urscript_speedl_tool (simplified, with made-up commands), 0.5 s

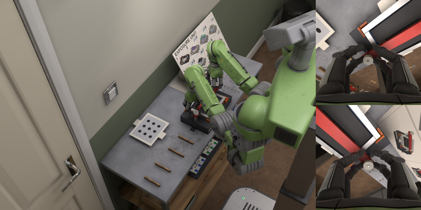R 195 1445 1349, 0 100 0, -25 0 97, 19, tips 18 -17 146, 18 18 146, -18 19 147, -18 -19 147. L 80 1445 1185, 0 100 0, 94 0 34, 19, tips 19 18 147, 18 -17 147, -18 -19 147, -18 19 147. Base. Camera 1562, -6 76 65, 100 7 0

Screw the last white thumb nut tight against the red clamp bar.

right: speedl(in_tool([-0.002, 0.009, 0.001, 0.00, 0.00, 0.57]), a=5)
right: rq_move(215)
right: set_thumb([0.000, 0.000, 0.000])
right: set_index([0.000, 0.000, 0.000])
right: set_middle([0.000, -0.002, 0.000])
right: set_ring([0.000, 0.002, 0.000])
left: speedl(in_tool([-0.001, 0.011, 0.001, 0.00, 0.00, 0.57]), a=5)
left: rq_move(216)
left: set_thumb([0.000, 0.000, 0.000])
left: set_index([0.000, 0.000, 0.000])
left: set_middle([0.000, 0.004, -0.002])
left: set_ring([0.000, -0.002, 0.000])
set_base([0.000, 0.000, 0.000])
